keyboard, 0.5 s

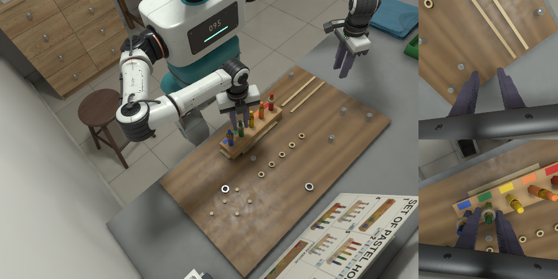R -4 843 576, 1 100 0, 98 -1 20, 29. L 362 796 746, 0 100 0, -21 0 98, 36. Base. Camera 970, -11 84 53, 99 14 0

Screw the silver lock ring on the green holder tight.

R> d1 q18 z5
